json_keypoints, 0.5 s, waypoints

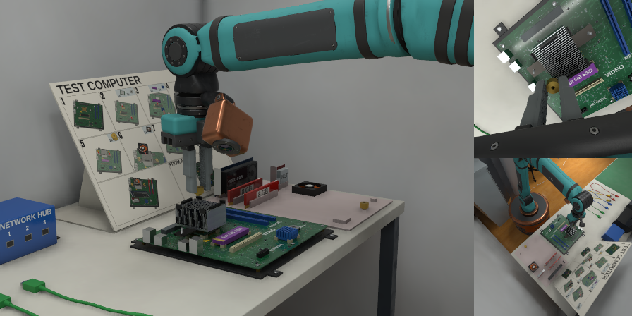R 714 288 106, 0 -1 -100, 14 -99 1, 17. Camera -272 720 388, 87 -45 -22, -46 -89 -1
{"arm": {"points": [714.0, 289.5, 225.9, 711.6, 306.4, 105.7, 716.6, 270.2, 106.0]}}

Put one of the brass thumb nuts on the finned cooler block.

{"arm": {"points": [709.3, 322.6, 179.9, 706.6, 332.0, 59.8, 711.5, 312.6, 59.9]}}
